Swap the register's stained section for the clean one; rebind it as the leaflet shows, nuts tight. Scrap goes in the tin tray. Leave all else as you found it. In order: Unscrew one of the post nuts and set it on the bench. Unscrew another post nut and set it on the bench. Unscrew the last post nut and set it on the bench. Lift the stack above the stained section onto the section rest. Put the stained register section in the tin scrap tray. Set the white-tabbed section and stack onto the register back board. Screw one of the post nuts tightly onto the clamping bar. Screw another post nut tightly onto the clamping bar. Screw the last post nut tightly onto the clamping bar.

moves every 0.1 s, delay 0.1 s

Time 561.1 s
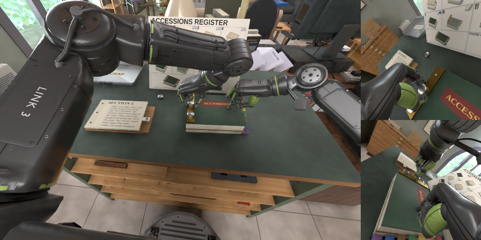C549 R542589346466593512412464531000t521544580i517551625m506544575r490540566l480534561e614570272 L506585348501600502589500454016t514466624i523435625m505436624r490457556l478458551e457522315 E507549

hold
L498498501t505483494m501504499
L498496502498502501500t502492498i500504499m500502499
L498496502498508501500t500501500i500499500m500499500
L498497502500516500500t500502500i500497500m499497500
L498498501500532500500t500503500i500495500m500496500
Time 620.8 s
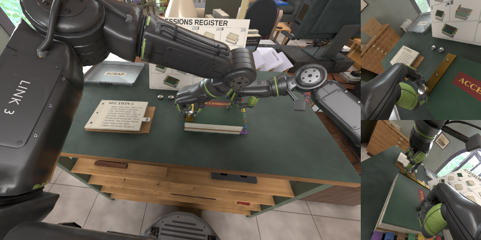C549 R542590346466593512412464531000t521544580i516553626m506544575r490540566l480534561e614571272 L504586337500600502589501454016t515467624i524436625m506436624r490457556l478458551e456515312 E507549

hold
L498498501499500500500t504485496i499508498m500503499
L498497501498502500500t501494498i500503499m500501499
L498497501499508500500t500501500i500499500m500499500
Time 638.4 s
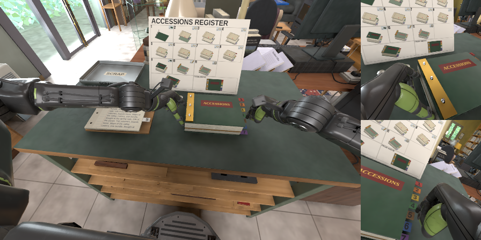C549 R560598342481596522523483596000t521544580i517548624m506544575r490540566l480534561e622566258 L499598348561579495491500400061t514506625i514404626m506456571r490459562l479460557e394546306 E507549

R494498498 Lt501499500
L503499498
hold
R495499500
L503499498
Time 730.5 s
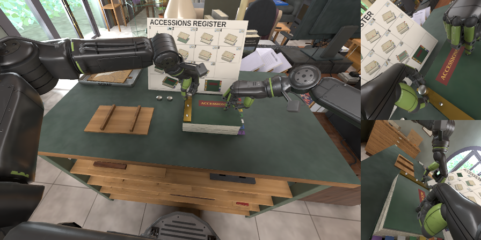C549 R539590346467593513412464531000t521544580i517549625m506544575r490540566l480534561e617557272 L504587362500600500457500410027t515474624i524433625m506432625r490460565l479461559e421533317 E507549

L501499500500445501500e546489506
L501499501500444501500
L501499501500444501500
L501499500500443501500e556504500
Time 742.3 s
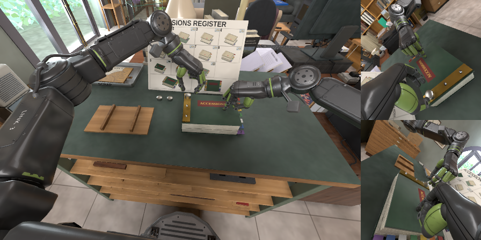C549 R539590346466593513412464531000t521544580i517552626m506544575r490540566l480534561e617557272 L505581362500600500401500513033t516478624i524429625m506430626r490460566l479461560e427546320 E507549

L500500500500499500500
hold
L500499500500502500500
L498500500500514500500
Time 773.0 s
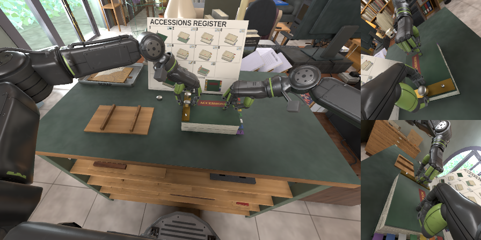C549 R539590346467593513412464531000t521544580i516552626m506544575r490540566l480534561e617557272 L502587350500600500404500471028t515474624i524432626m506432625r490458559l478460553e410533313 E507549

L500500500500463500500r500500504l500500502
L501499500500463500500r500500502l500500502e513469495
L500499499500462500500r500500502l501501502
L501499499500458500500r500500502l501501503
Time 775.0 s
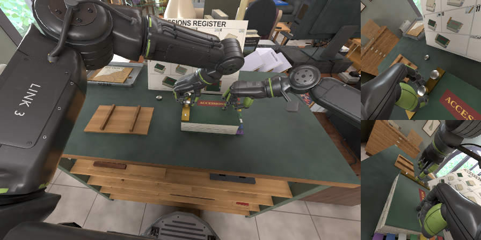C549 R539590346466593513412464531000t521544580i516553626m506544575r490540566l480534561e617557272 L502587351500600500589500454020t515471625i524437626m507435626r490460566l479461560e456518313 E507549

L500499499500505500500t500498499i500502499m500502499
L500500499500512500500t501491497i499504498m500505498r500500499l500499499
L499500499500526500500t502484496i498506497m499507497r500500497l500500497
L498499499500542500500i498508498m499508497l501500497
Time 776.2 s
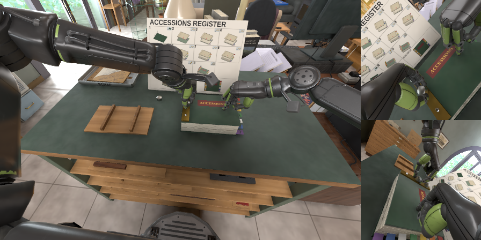C549 R539590346466593513412464531000t521544580i516552626m506544575r490540566l480534561e617557272 L502587350500600500446500416016t516468624i524438625m506436625r491460558l479460552e415519310 E507549

L497499500500538499500
L497498500500536499500r499499499l500499499e487533506
L497498501499537500500e493544510
L497498501499539500500e501552512
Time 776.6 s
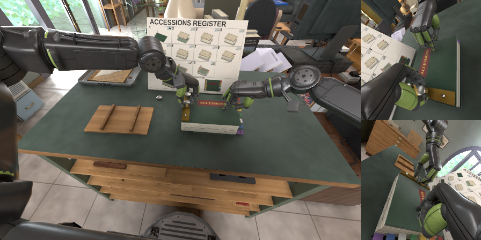C549 R539590346466593513412464531000t521544580i516552626m506544575r490540566l480534561e617557272 L502587350500600501409500458016t516468624i524438625m506436626r490459557l479459551e410533313 E507549

L497498501500542499500t499486496r500498499e511549512
L497498502500547499500e526538514
L497498502499551500500
L497498502499554500500
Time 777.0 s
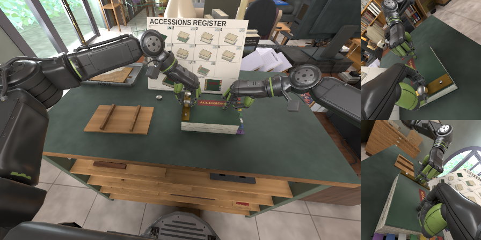C549 R539591346467593513412464531000t521544580i516553626m506544575r490540566l480534561e617557272 L501588350500600501403500523016t516468624i524438625m506435626r490457556l478459551e419550319 E507549

Re500503500 L498498501500551500500i498509497m499511495e551497511
L498497501500533500500
L498497500499512500500
hold
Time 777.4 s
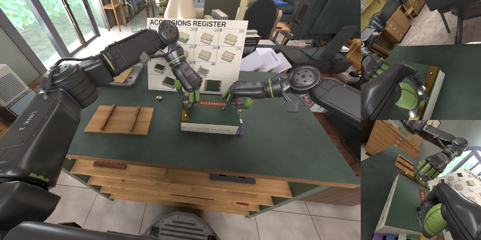C549 R539591346466593513412464531000t521544580i516553626m506544575r490540566l480534561e616557272 L501587350500600500432500573016t515467624i524438625m506436625r490457556l478459551e433549321 E507549

hold
Lt499490497i499506499m500508497
L499497500500498501500t500497499i500502500m500503499
L499497500500492500500t500501500i500499500m500499500
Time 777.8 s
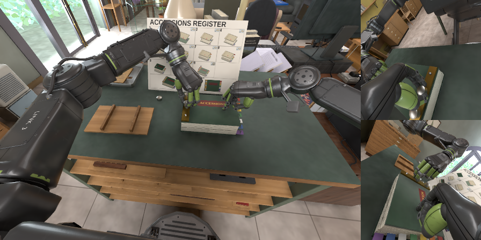C549 R539591346466593513412464531000t521544580i516553626m506544575r490540566l480534561e617557272 L501587350500600500432500573016t515468624i524439625m505435626r490457556l478459551e433549321 E507549

L499498500500483500500t500503500i500497500m500497500e480498496
L499499500500466500500t500504500i500496500m500496500
L500499499500452500500
L500499498500448500500i499498499e457488487
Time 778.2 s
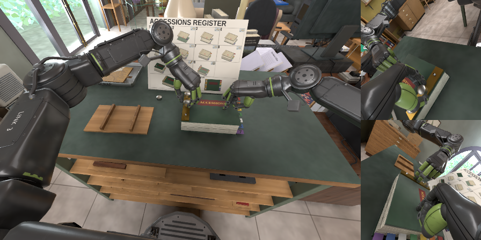C549 R539590346466593513412464531000t521544580i516552626m506544575r490540566l480534561e617557272 L501586351499600501406499534025t515472624i525434626m505431626r490457556l478459551e420547318 E507549

L501499498499449499500m500501500e465469485
L501500498499453499500e478454485
L501500498500458499500
L500500499500461500500t500501500r500501501l500501501e499463490
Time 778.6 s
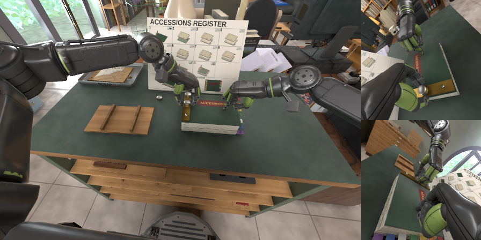C549 R539590346467593513412464531000t521544580i516552626m506544575r490540566l480534561e617557272 L501587350500600500406500466025t515472624i524433625m505431626r490457556l478459551e410532313 E507549

L500500500500463500500r500501502l500501502
L501499500500463500500t500501500l501502502
L501500499500463500500t500501500r500501502l501501502e515484500
L501500499500460500500m501500499r500501504l500500503
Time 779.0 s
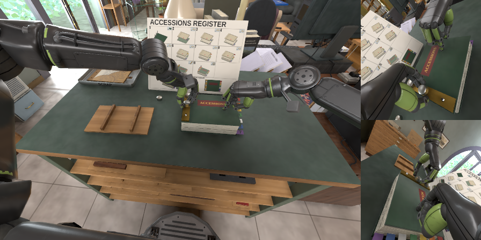C549 R539590346466593513412464531000t521544580i516552626m506544575r490540566l480534561e617557272 L501587350500600500438500422026t515473624i524433625m505432626r490458558l479460553e414521311 E507549

L501499500500455500500i500499500r500501504l500500503
L501499501500450500500i500499501r500500504l500500503e542484505
L501499501500446501500r500500502
L501499500500445501500r500500502l500500502e554492504
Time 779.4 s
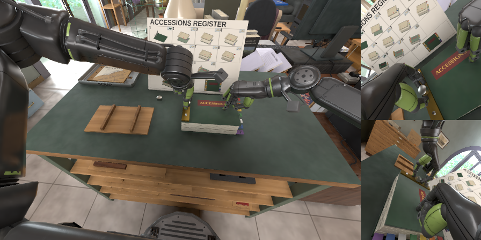C549 R539591346467593513412464531000t521544580i516552626m506544575r490540566l480534561e617557272 L502587351501600500505500400027t515474624i524432625m506432625r490459563l478460556e430516313 E507549

L501499500500445501500r500500502
L501499500500444501500l500500502
L501499499499443501500t500501500r500500502e549510501
L501500499499454500500
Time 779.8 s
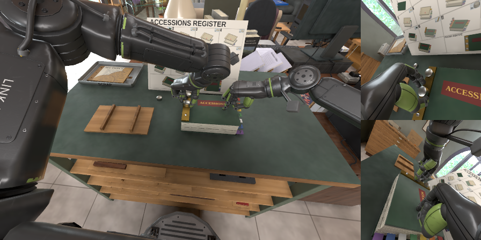C549 R539590346466593513412464531000t521544580i516552626m506544575r490540566l480534561e617557272 L502587351500600500578500437027t515474624i524432626m506432625r490459565l478461559e451517314 E507549

L501500499500477500500l501500501
hold
L498499499
L498499499499500500500
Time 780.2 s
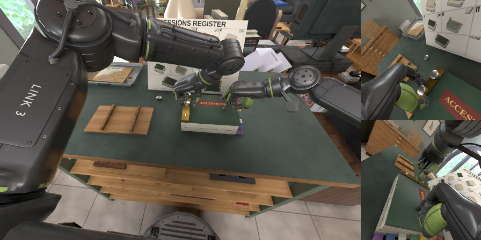C549 R539591346466593513412464531000t521544580i516552626m506544575r490540566l480534561e617557272 L503587351500600501589500454028t515475624i524432626m506432625r490459566l479461559e456519314 E507549

hold
hold
Lt500496500i500506500m500504500
L500499500500501500500
Lt500496500i500506499m500504500
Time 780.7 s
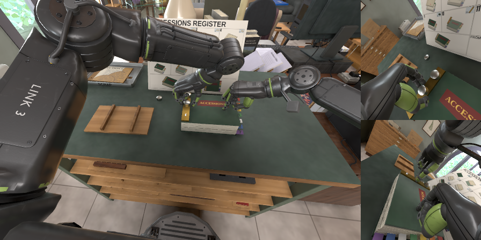C549 R539591346466593513412464531000t521544580i516553626m506544575r490540566l480534561e617557272 L502587351500600500589500454024t515473624i524435626m506434625r490459566l479461559e456519314 E507549

L500499499500502500500t500496500i500506500m500499500
L499499499500508500500i500501500m500499500
L499499499500516500500t500499499i499502499m500502499
L499500499500532499500t501493498i499504498m500505499r500500498l500500499e476490499
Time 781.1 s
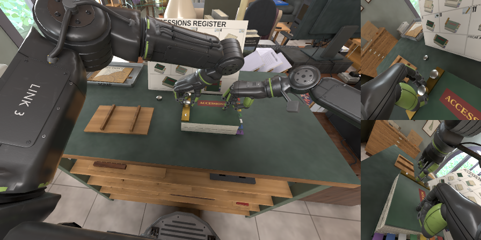C549 R539591346466593513412464531000t521544580i516553626m506544575r490540566l480534561e617557272 L503587351500600500584500446020t515470624i524437626m506433625r490459566l479461559e453518314 E507549

L498500499500547499500t501488496i499508497m500508497r500500497l500500497
L497499498500555500500t501486496i499508497
L497499498500556500500t500485496i498508498m500506498r500500497l501500497e449498497
L497499498500556499500r500500497
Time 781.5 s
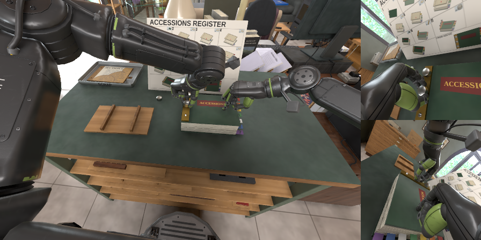C549 R539591346466593513412464531000t521544580i516553626m506544575r490540566l480534561e617557272 L502587350500600500530500405017t516469624i524439625m506436625r490459563l479460557e435515313 E507549

L497499498500555499500l501499498e447510494
L497499499500550499500i499509497r500500497l500500498
L497499499500545500500e467510494
L497499500500542500500t499487496i499510497m499508497r499499497l500500498
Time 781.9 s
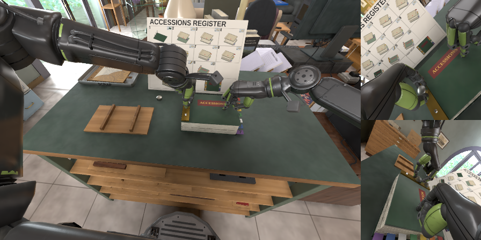C549 R539590346466593513412464531000t521544580i516552626m506544575r490540566l480534561e617557272 L502587350500600500454500411016t516468624i524438626m507435625r491459560l479460554e416519311 E507549

L497499500499539499500
L498499500499537499500
L498498500500537499500t499488496r500499498l500499499e490533506
L498498501500538499500e496545510
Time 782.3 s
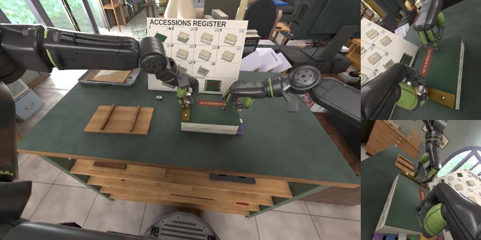C549 R539590346466593513412464531000t521544580i516552626m506544575r490540566l480534561e617557272 L502587350499600501412500452016t516467624i525438625m506435625r490459558l479460552e410530312 E507549

L497498501499539500500e505548512
L497498501499542500500
L497498501499546500500
L498498502499550500500t499486496i497510497m500510497r500499499l500499499
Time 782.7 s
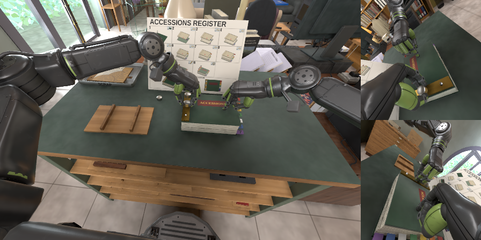C549 R539590346466593513412464531000t521544580i516552626m506544575r490540566l480534561e617557272 L501587350499600501401499510016t515467624i525439625m505435625r490458556l478459552e416545317 E507549

L498498502499554500500
L498498501499547499500
L499498500499526499500m501511495
hold
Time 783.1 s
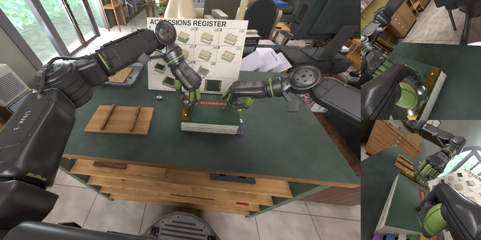C549 R539590346466593513412464531000t521544580i516553626m506544575r490540566l480534561e617557272 L501587350501600500430500572015t515467624i524439626m505435626r490457555l478458551e432548321 E507549

L499497500500501501500
hold
hold
L499499499500500500500
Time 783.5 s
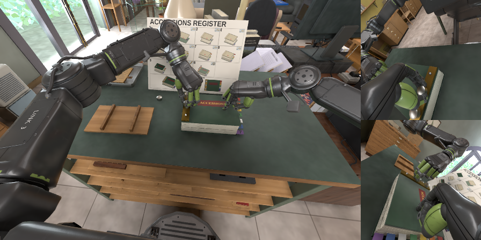C549 R539590346466593513412464531000t521544580i516552626m506544575r490540566l480534561e617557272 L501587350500600500432500574015t515467624i524440625m506435626r490457555l478458551e433548321 E507549

hold
L499499500
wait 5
L499498500500499500500t500488496i499507498m500509497
L499497501500497500500t500496499i500503499m500503499
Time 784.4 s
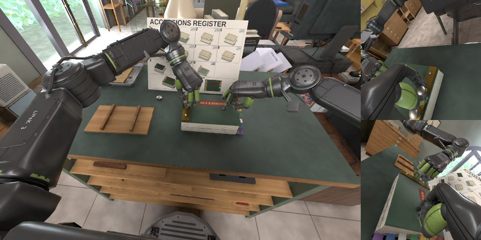C549 R539590346466593513412464531000t521544580i516552626m506544575r490540566l480534561e617557272 L501587350500600500432500574015t514468624i524440625m506435625r490457555l478458551e433548321 E507549

L499497500500492500500t500501500i500499500m500499500
L499498500500483500500t500503500i499497500m500497500
L499498500500467500500t500505500i499496500m500496500
L500499499500453500500t500505500i499494499m500496499r500501502l500501501e455495489
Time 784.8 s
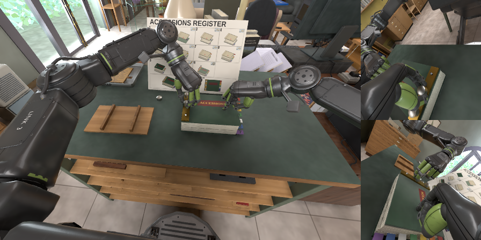C549 R539590346466593513412464531000t521544580i516552626m506544575r490540566l480534561e617557272 L501587350500600501419499559021t514470624i524436626m506432626r490457555l478458551e425549320 E507549

L500500498499449499500t501504500i499495499r500502506l501502505
L501499498499450499500i499496499m500500499r500501505l500502504e466481487
L501500498500454500500i500499500m500503500r500501507l501502506
L501499498500458500500i501501500
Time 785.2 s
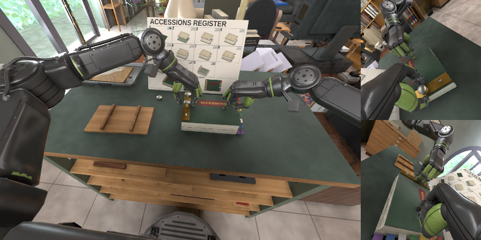C549 R539590346467593513412464531000t521544580i516552626m506544575r490540566l480534561e617557272 L501587350499600500401499490030t515474624i523430625m506429625r490459561l478460555e410541315 E507549

L501500499500459499500r500501504l501500504
L501500499500460499500l500500502e502475496
L501500499500460500500e511471498
L502499500500459500500
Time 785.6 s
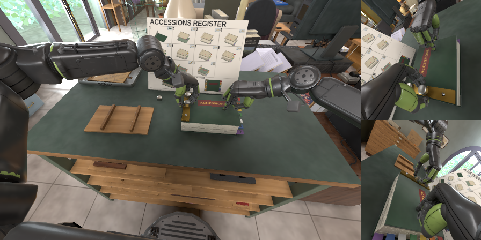C549 R539590346467593513412464531000t521544580i517552626m506544575r490540566l480534561e617557272 L501587350500600500424500435028t515475624i524432625m506432625r490460565l479461559e411531313 E507549

L501499500500455500500
L501499500500451500500e535484507
L501499500500448500500
L502499501500445501500e552488507
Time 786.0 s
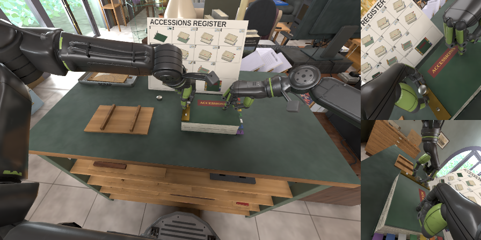C549 R539590346467593513412464531000t521544580i516552626m506544575r490540566l480534561e617557272 L502587350501600500482500402028t515475624i524432625m506432625r490460566l479461559e424524315 E507549

L502499501500444501500
L501499500500444501500
L501500499499444501500e551506502
L501500499499445501500e549501497
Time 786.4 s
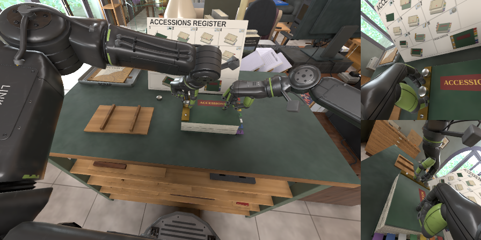C549 R539590346466593513412464531000t521544580i516552626m506544575r490540566l480534561e617557272 L502586351501600501560500420028t515475624i524432625m506432625r490460566l479461559e446523317 E507549

L500499499499462501500e533497495
L500498499500485500500
hold
L499500499
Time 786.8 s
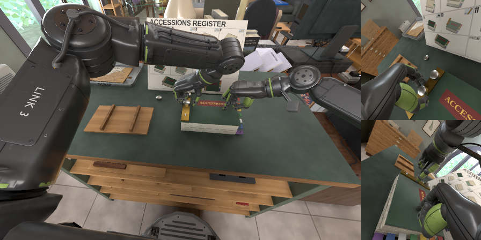C549 R539590346466593513412464531000t521544580i516553626m506544575r490540566l480534561e616557272 L502586351500600501589500455028t515475624i524432625m506432625r490460566l479461559e454523316 E507549

Lt500497500i500502500m500504500
Lt500496500i500504500m500505500
L499499499499501500500t500496500m500505500
Lt500496500i500504500m500500499
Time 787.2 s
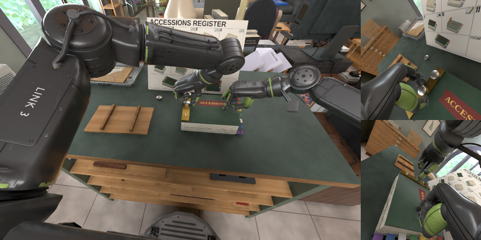C549 R539590346466593513412464531000t521544580i516552626m506544575r490540566l480534561e617557272 L503587351500600500589500454023t515472624i524434625m506434626r490460566l479461559e454523316 E507549

L499500499500502500500t500496500i500504500m500499499
L500500499500507500500t500501500
L499499500500513500500t500497499i499501500m500504499
L498499500500528499500t500491498i499503499m500507499r500499498l500499498
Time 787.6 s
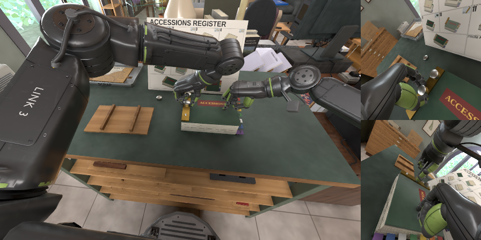C549 R539590346466593513412464531000t521544580i516552626m506544575r490540566l480534561e617557272 L503587351500600500585500448021t515470624i524437625m507433625r490460566l479461559e452522316 E507549

L498499499500545499500t500493498i499502499m500505499r500500497l501500497e463489499
L497499498500554500500t500492498i499503499r500500497l501499497
L497499498500555500500t499490497i499503499m499504498r500500497l501499498e450497496
L497499499500556499500t498489497i499505499m499505498r500500497l501500498
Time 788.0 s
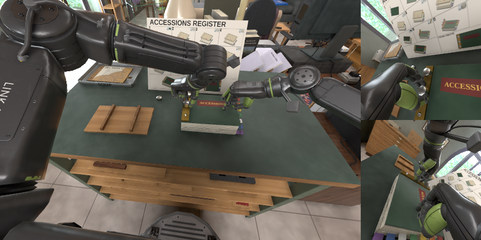C549 R539591346466593513412464531000t521544580i516553626m506544575r490540566l480534561e617557272 L502587350500600500534500406018t517469624i523437625m507436625r490460563l479460556e434520315 E507549

L497499499500555499500t498488496i499506498m500506498r500500497l500500498e447510494
L497499499500552499500t498486496i499507498r500500497l500500498
L497499499500548499500t498486495m500507497l500500498e464510492
L497499499500544499500r500499498l500499498
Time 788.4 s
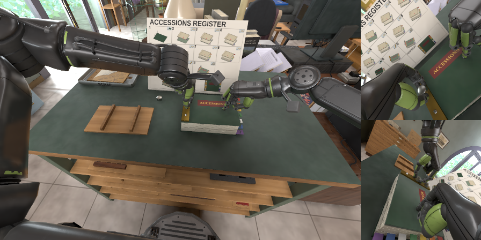C549 R539591346466593513412464531000t521544580i516552626m506544575r490540566l480534561e617557272 L502587350500600500465500406017t517468624i523437625m506436625r490460559l479460554e419523313 E507549

L498499500500540499500m499508497l500499498
L498498500500538499500
L498498501500538499500t498488496r499499499l500499499
L498498501500540500500e499538508
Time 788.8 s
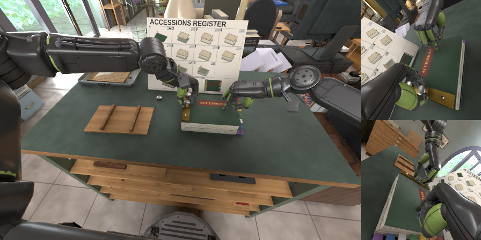C549 R539590346466593513412464531000t521544580i516552626m506544575r490540566l480534561e617557272 L502587350500600501413500451017t516467624i523437625m506435625r491459557l479459552e409532312 E507549

L498497501500541500500e509547512
L498497501499545500500r500499499e519544512
L498498501499549500500
L498498501499553500500
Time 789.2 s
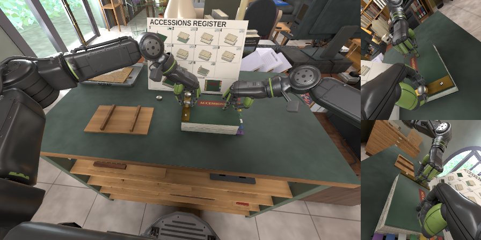C549 R539590346466593513412464531000t521544580i516552626m506544575r490540566l480534561e617557272 L501587350499600501401499513017t515467624i523436625m505435625r490458556l478458551e417548318 E507549

Re499501501 L498497501499555500500e552500513
L498497501499543499500
L499497500499522500500
Lm500510496r500499499
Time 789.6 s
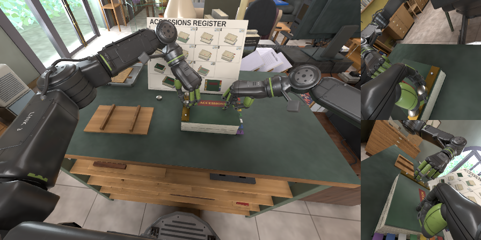C549 R539590346466593512412464531000t521544580i516552626m506544575r490540566l480534561e616557272 L501587350501600500429500570017t515467623i523436625m505434626r490458556l478458551e431549321 E507549

hold
hold
Lt500494498i500504499m500505498
L499497499500498500500t501500500i500500501m500501500r500501500
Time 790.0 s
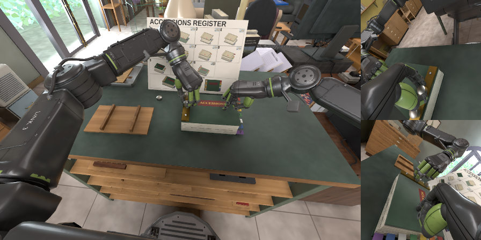C549 R539590346466593513412464531000t521544580i516552626m506544575r490540566l480534561e617557272 L501587350500600500432500573017t514467624i524437625m505434626r490457556l478458551e433549321 E507549

L499498499500492500500t500502500i500498500m500498500e490498498
L499498499500483500500t500503500i500496500m500496500
L499499499500467500500
L500500499500453500500e453497488
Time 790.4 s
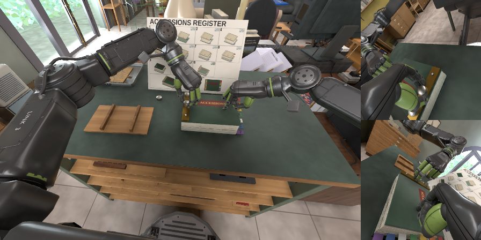C549 R539590346466593513412464531000t521544580i516552626m506544575r490540566l480534561e617557272 L501586350499600500415499552024t514470624i524433626m505431626r490458556l478458551e425549320 E507549

L500500498500447500500t500502500m500501500r500500503l500501501
L501500498500448499500t500502501r500501504l500500503e464470485
L502500498500453499500r500500503l500500503e476455485
L501500499500459499500t501502501m501501500r500500503l500501503e488456487
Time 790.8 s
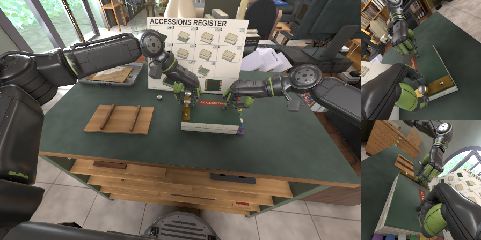C549 R539590346467593513412464531000t521544580i517552626m506544575r490540566l480534561e617557272 L501587350499600500402499480026t514473624i524432626m505431626r490458559l478459554e410537314 E507549

L500500499500462500500t501501500r500500504l500501503
L500500499500463500500l501502504
L501500499500463500500t500501500e513471495
L501499500500462500500r500500502l501501502
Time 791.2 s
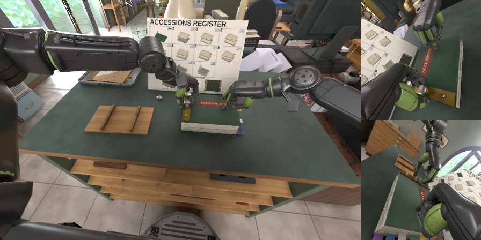C549 R539590346466593513412464531000t521544580i517552626m506544575r490540566l480534561e617557272 L501587350500600500428500431027t515474625i524432626m506432626r490458563l479461558e412523311 E507549

L501499500500458500500e526477500
L501499500500454500500r500501501l500500501
L501499500500450500500r500501501
L501499500500447500500e550487504
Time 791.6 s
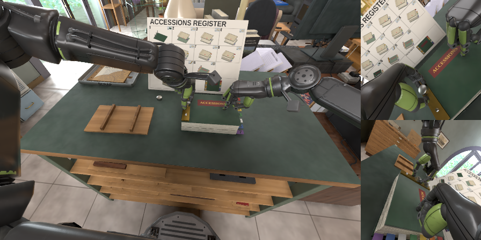C549 R539590346466593513412464531000t521544580i516552626m506544575r490540566l480534561e617557272 L502587350500600500486500401027t515474625i524432626m506432626r490459565l479461559e425515312 E507549

L502499501500444501500
L502499500500444501500r500500501
L501500499500443501500e552506502
L500500500499443501500
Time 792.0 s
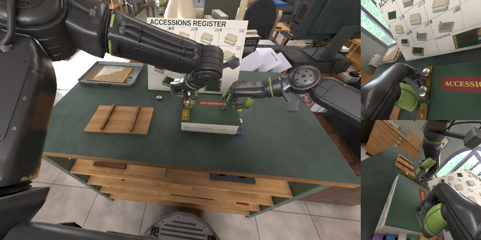C549 R539590346466593513412464531000t521544580i516552626m506544575r490540566l480534561e617557272 L502587351500600501564500424027t515474625i524432626m506432626r490460566l479461559e448514313 E507549

L501500499499457500500
L500500498499479500500
hold
hold
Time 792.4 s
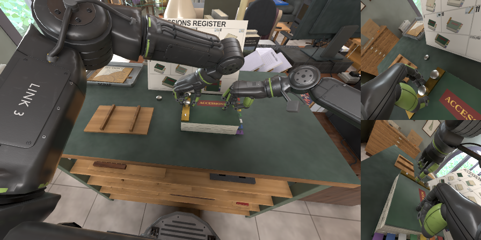C549 R539590346466593513412464531000t521544580i516552626m506544575r490540566l480534561e616558272 L502587351500600500589500455027t515474625i524432626m506432626r490460566l479461559e456518313 E507549

hold
L500500500t500494500i500506500m500506500
L500500500500501500500
Lt500494500i500506500m500506500
